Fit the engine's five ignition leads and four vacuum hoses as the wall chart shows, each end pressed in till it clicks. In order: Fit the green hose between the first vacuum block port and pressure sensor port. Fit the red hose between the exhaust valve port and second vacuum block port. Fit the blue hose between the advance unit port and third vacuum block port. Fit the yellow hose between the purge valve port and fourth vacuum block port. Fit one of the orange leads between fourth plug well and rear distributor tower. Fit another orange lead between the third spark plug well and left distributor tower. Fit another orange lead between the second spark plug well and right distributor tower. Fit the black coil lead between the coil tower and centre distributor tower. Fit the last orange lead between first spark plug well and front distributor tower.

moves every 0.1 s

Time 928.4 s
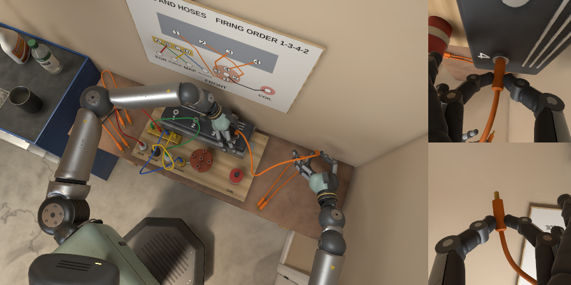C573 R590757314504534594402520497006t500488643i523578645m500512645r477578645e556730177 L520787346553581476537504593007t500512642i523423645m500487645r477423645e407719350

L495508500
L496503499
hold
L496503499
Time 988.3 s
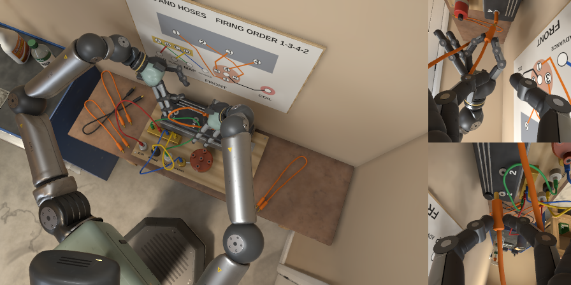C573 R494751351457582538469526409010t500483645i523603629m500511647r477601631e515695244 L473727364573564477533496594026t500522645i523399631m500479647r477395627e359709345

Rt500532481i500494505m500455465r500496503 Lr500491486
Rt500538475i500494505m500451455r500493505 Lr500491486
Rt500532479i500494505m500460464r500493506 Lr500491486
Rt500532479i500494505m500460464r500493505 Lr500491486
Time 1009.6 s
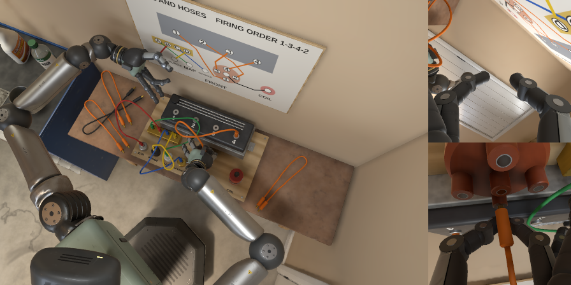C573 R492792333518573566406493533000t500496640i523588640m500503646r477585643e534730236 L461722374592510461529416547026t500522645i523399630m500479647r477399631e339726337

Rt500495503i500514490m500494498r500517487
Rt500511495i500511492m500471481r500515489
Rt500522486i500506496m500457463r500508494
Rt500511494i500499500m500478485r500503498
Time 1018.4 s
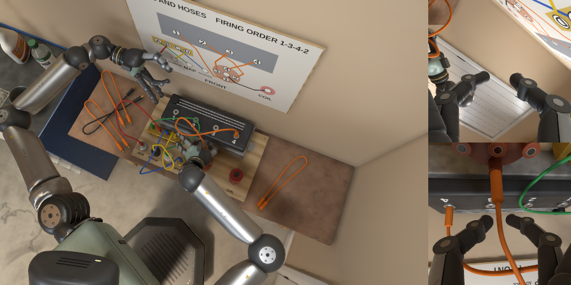C573 R491781334518571568403500525016t500482645i523602629m500516646r477603629e533720237 L460722374592510461529416546026t500522645i523399630m500479647r477399631e340726337

hold
Rt500503500m500498500
Rt500505500m500496500
Rt500505500
Rt500505500m500496500
Rt500505500m500496500
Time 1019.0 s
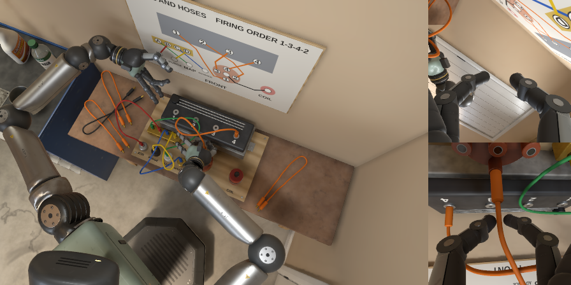C573 R491781334518571568403500525007t500487645i523602629m500512646r477603629e533720237 L460722374592510461529416546026t500522645i523399630m500479647r477399631e340726337

Rt500505500m500496500
Rt500505500m500496500
Rt500505500m500496500
R499497498500497500500m500496500
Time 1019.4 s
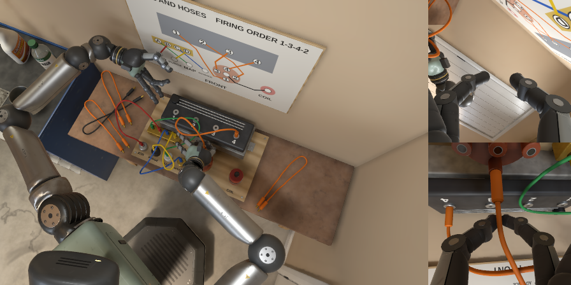C573 R491781334518571568403500525000t500492645i523602629m500508647r477603629e533720237 L460722374592510461529416546026t500522645i523399630m500479647r477399631e340726337

R498493498500490500500t500503499m500497499
R498488498501484500500t500507497i500497503m500490496r500498502e516498480
R498482498502482500500t500511495i500494505m500485493r500494505
R499475499502482500500t500512494m500483492r500492507
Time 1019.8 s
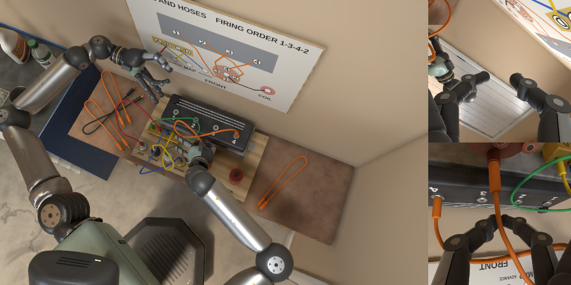C573 R490776334504570571400500505000t500493645i523600631m500506646r477601631e539718230 L460722374592510461529416546026t500522645i523399630m500479647r477399631e340726337

R500470500501481501500i500494505r500493506
R502466501501481501500i500494505r500494505
R504466500502482500500i500493505r500493505
R507466499502482500500i500493505
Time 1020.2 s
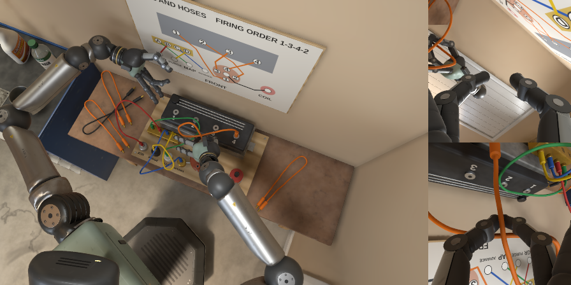C573 R490763335484569571402500478000t500494645i523593637m500506646r477593637e543715222 L460722374592510461529416546026t500522645i523399630m500479647r477399631e340726337

R512466497501482500500
R515468494501482501500i500495503r500497502
R519470493502482501500r500497502
R521476493501484500500r500497502
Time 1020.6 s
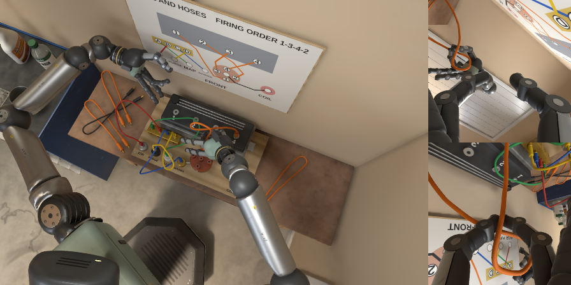C573 R496749333465567565412500453000t500494645i523587641m500506647r477588640e546712216 L460722374592510461529416546026t500522645i523399630m500479647r477399631e340726337

R525480493i500497502
R528484492500498500500i500497502e502489489
R531488490t500510495
R533491490i500499500
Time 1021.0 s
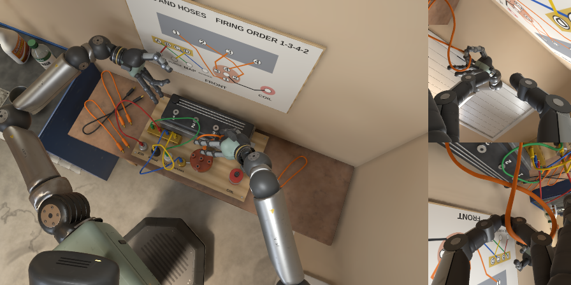C573 R507742330460567562416500446000t500495644i523584643m500507647r477587642e547708211 L460722374592510461529416546026t500522645i523399630m500479647r477399631e340726337

R533495491i500501499
R533499492i500501499
R535503491i500498501m500482491
R535508491
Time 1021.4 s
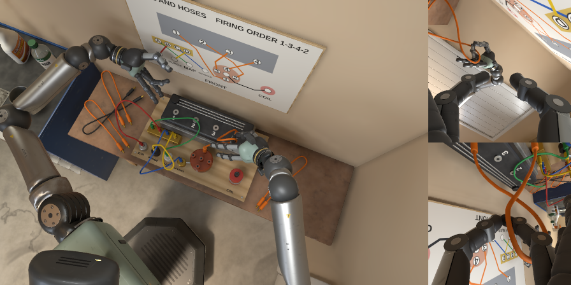C573 R521743327460567563416500446000t500495644i523584643m500507647r477586642e549708207 L460722374592510461529416546026t500522645i523399630m500479647r477399631e340726337

R532513492
R528516494i500498501
R526519495
R523519496
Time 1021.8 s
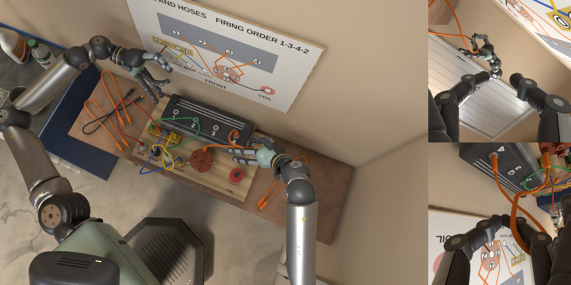C573 R534750325460567563416500446000t500495644i523581644m500507647r477586642e550711205 L460722374592510461529416546026t500522645i523399630m500479647r477399631e340726337

R518518496i500499500
R512514496
R506506497i500499500
Ri500498501
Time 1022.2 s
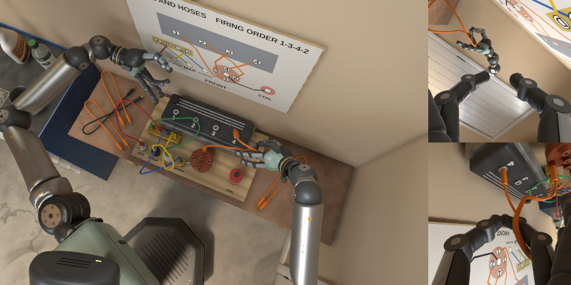C573 R540756324460567563416500446000t500495644i523580644m500507647r477586642e551714204 L460722374592510461529416546026t500522645i523399630m500479647r477399631e340726337

hold
hold
R500500495499494499500t500508496i500500499m500485492r500501499
R500500490498488497500t500495500i500509495m500498497r500506496
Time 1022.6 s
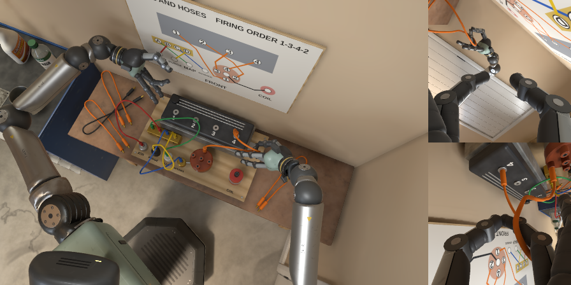C573 R540756324458568561418500443000t500495644i523578645m500507647r477586642e550713205 L460722374592510461529416546026t500522645i523399630m500479647r477399631e340726337

R500499487497486497500t500479501i500517490m500517500r500512491
R500498485497487497500t500471501i500523485m500525500r500513490
R503497484497487497500i500516489m500527500r500511491
R505497482497486497500i500510492m500521499r500507494
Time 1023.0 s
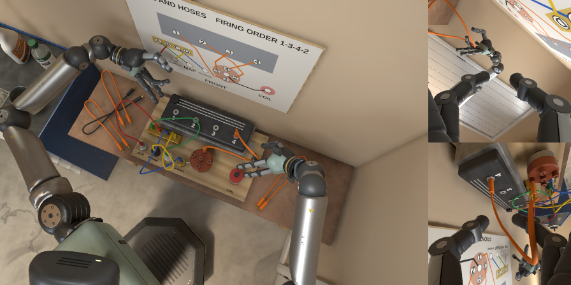C573 R540756318451572549430501428037t500473646i523598633m500528647r477599632e547707210 L460722374592510461529416546026t500522645i523399630m500479647r477399631e340726337

R506493483497486498500m500514498
R507490484497486498500m500509499
R507488485497486497500m500504499
R508487486498488497500m500500499
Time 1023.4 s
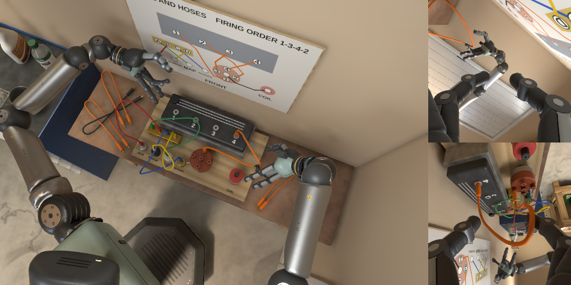C573 R543753312445575535447500415058t500466645i523602629m500542646r477602629e540697218 L460722374592510461529416546026t500522645i523399630m500479647r477399631e340726337

R510486487499492498500m500497500
R510487490m500494501
R509489493m500493501
R507491495m500494501
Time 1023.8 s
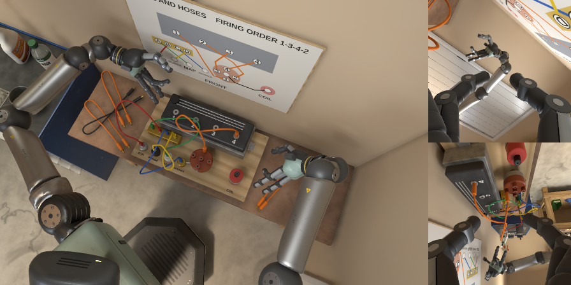C573 R547747308444577531453501412054t500465645i523602629m500537646r477602629e535692221 L460722374592510461529416546026t500522645i523399630m500479647r477399631e340726337

R504495497
hold
hold
hold
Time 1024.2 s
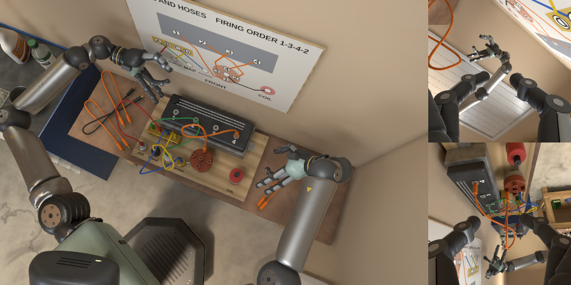C573 R548746308444577531453501412050t500465645i523602629m500533646r477602629e534691222 L460722374592510461529416546026t500522645i523399630m500479647r477399631e340726337

hold
hold
hold
hold
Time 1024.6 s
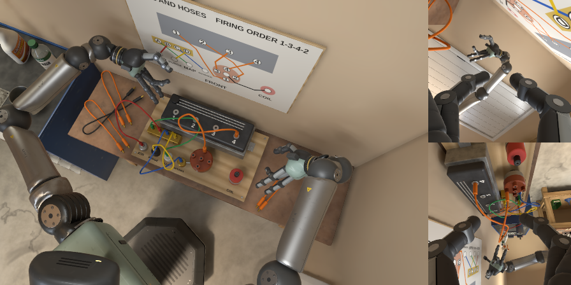C573 R548746308444577531453500412050t500465645i523602629m500533646r477602629e534691222 L460722374592510461529416546026t500522645i523399630m500479647r477399631e340726337

hold
hold
hold
hold
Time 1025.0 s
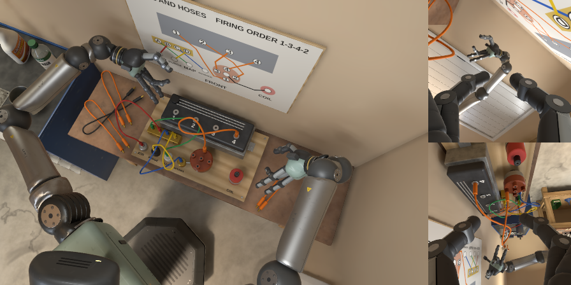C573 R548746308444577531453500412050t500465645i523602629m500533646r477602629e534691222 L460722374592510461529416546026t500522645i523399630m500479647r477399631e340726337

hold
hold
R501512491493509499500t500503499m500498500
R502525483486518498500t500506499m500495500
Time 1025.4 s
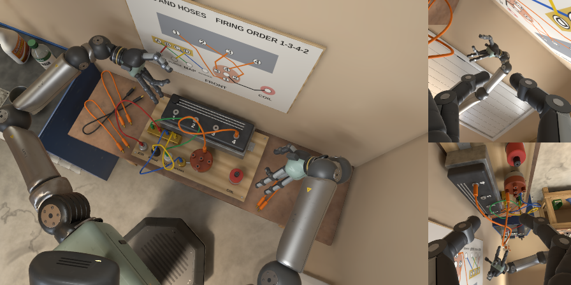C573 R548748307446578530448497414050t500466645i523602629m500533647r477602629e535692221 L460722374592510461529416546026t500522645i523399630m500479647r477399631e340726337

R503531479481526498500t500509500m500491500
R504532478479532497500t500510500m500489500e516509479
R503532479479535496500t500511498i500498502m500484496r500498502e515509478
R502530481481536495500t500501500i500501500m500499500r500501500e511506482
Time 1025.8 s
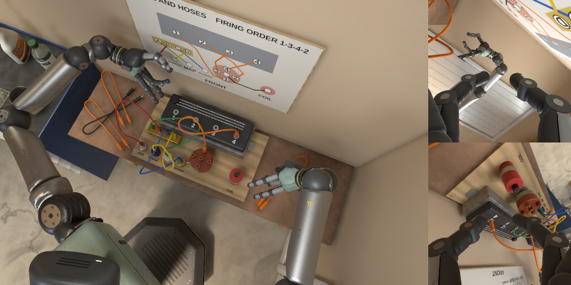C573 R550762299461588526417479449029t500475645i523602629m500522646r477602629e543696211 L460722374592510461529416546026t500522645i523399630m500479647r477399631e340726337

R502529482483538494500t500501500m500500501e509506486
R502528483485538494500t500508498i500499501m500490497r500499501e508510490
R502529482487539494500t500522491i500496504m500468485r500496503e506509493
R503531482489540493500t500500501i500501499m500499500r500501499e503504495
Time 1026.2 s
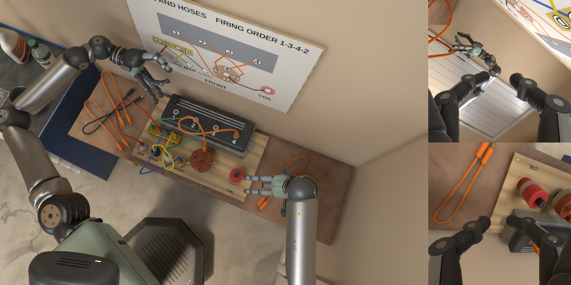C573 R552776291483597520402481508010t500483643i523600631m500510642r477600631e547699204 L460722374592510461529416546026t500522645i523399630m500479647r477399631e340726337

R503533482491540492500t500495502m500511504e503507499
R502537482493539492500r500503497e505514501
R502541484496532493500r500504496
R502542487498523495500
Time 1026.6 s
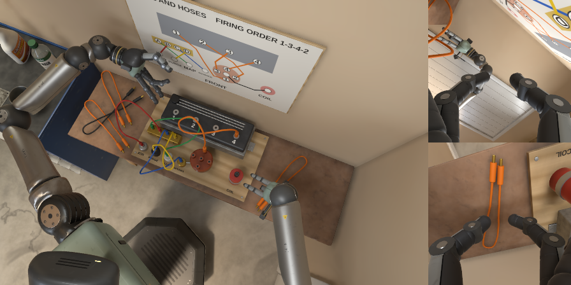C573 R554792285504599513420495559023t500479644i523603629m500520646r477599632e549704203 L460722374592510461529416546026t500522645i523399630m500479647r477399631e340726337

R501539492499512497500r500503498
R500533496500504499500
R499518499r500504496
Rr500502498
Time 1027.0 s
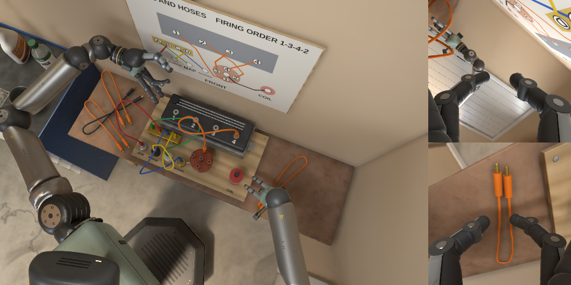C573 R554806283507599511427498568025t500478645i523603629m500521646r477601630e550712205 L460722374592510461529416546026t500522645i523399630m500479647r477399631e340726337

hold
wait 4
R500499499
hold
hold
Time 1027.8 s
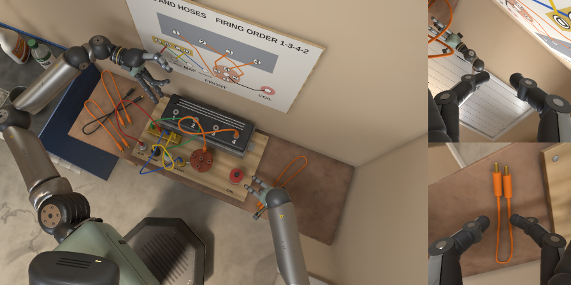C573 R554806283507599511427498568025t500478645i523603629m500521646r477603629e550712205 L460722374592510461529416546026t500522645i523399630m500479647r477399631e340726337

R494505490t500501500m500499500
R488511481500501500500t500503499i500499501m500496499r500499501
R486515475501502500500t500509497i500496503m500487495r500496504e505506485
R485516476501502500500t500501500i500499500m500499500r500501500
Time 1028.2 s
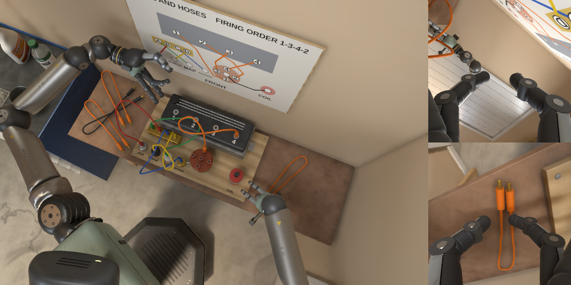C573 R550810277508599512428497569019t500480644i523602630m500517645r477602630e552713200 L460722374592510461529416546026t500522645i523399630m500479647r477399631e340726337

R488517480t500499501i500501499r500501499
R491517487t500496502m500506503
R495517493
R499516496r500502498
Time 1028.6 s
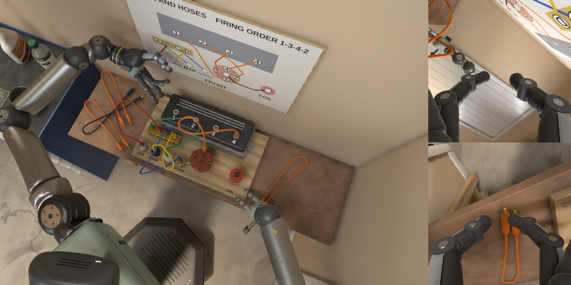C573 R546818271508599512428497570021t500480645i523603629m500519646r477601631e553717197 L460722374592510461529416546026t500522645i523399630m500479647r477399631e340726337

R500513498m500501500
R501511498r500503497
R505507495
R509503492
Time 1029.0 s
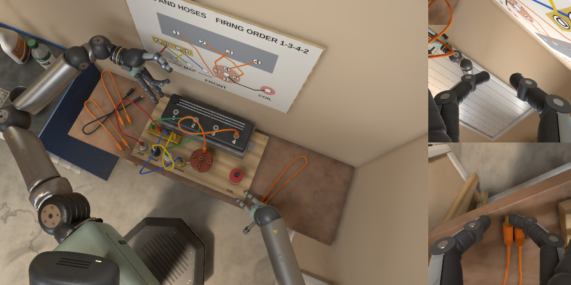C573 R547822270508599512428497570023t500479645i523603629m500519646r477601631e554720196 L460722374592510461529416546026t500522645i523399630m500479647r477399631e340726337

R511502489
R513501489
R513501489
R511499491e501498493
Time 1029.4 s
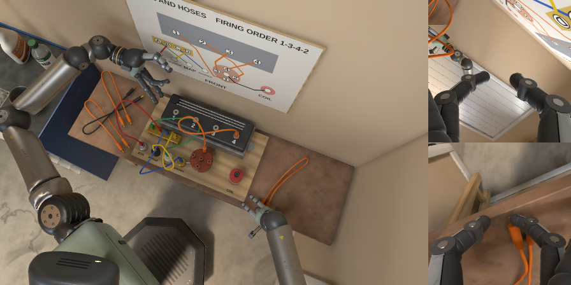C573 R552823266508599512428497569024t500479645i523603629m500521647r477600631e555721192 L460722374592510461529416546026t500522645i523399630m500479647r477399631e340726337

R507493494m500498500e500494496
R503485499e499492500
R503478510m500498500e497489510
R506474522e495487520
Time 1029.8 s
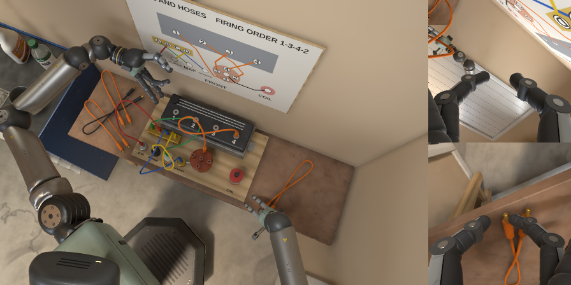C573 R555818267508599512428497569022t500479645i523603629m500519647r477600631e554717191 L460722374592510461529416546026t500522645i523399630m500479647r477399631e340726337

R509475528m500501500
R508481526m500501500
R505489516
hold
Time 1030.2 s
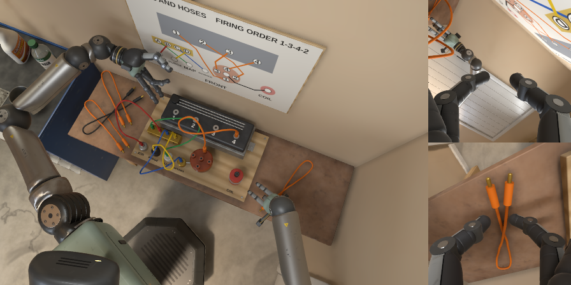C573 R558810278508599512428497570023t500479645i523603629m500520647r477600631e552713200 L460722374592510461529416547026t500522645i523399630m500479647r477399631e340726337

hold
hold
R501506491499496501500
R502513484498492501500
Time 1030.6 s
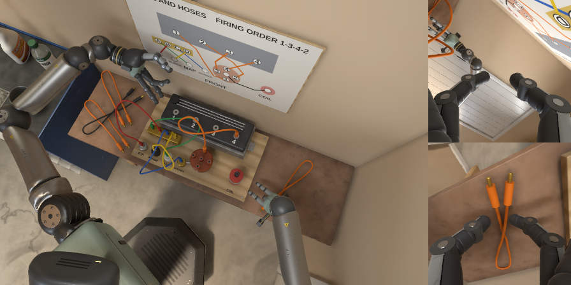C573 R558811276507599511427497568023t500479645i523603629m500520647r477600631e552714199 L460722374592510461529416546026t500522645i523399630m500479647r477399631e340726337

R502517484498491501500
R501517488499492501500
R500516493
R499514497
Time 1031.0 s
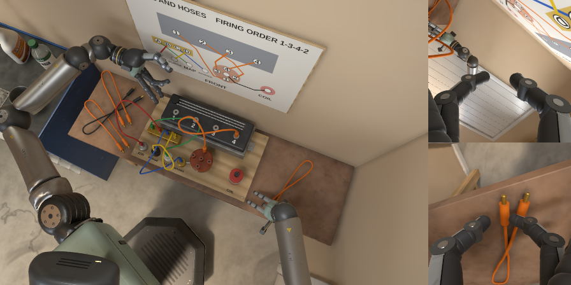C573 R558818272504599510420498560023t500479645i523603629m500520647r477600631e553717197 L460722374592510461529416546026t500522645i523399630m500479647r477399631e340726337

R499511499500500500500
R499510499
R500508498
R500507498
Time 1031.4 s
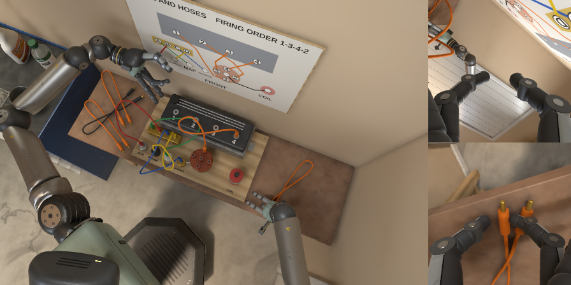C573 R558823272504599510420498560023t500479645i523603629m500520647r477600631e554720198 L460722374592510461529416546026t500522645i523399630m500479647r477399631e340726337

R501505497
R502504497
R502504497
Rm500501501
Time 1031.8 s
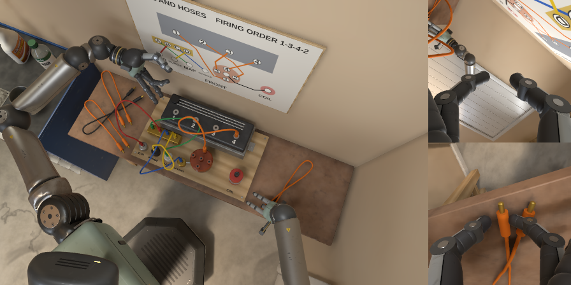C573 R559823271504599510420498559021t500480644i523603629m500519646r477600631e554721197 L460722374592510461529416546026t500522645i523399630m500479647r477399631e340726337

Rm500501501
R501504498t500498501
Rt500500501r500502498
Rt500504500
hold
Rt500504500
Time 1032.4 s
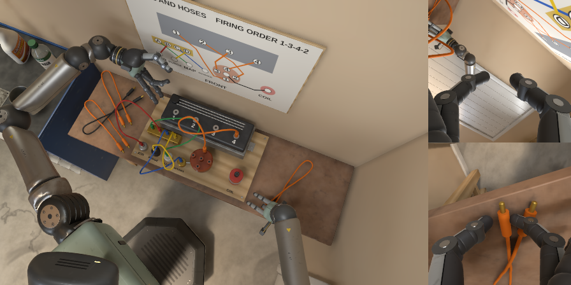C573 R559823271505599510420498560020t500483644i523603629m500520647r477600632e554721197 L460722374592510461529416546026t500522645i523399630m500479647r477399631e340726337

Rt500504501
hold
Rt500504501
Rt500505500
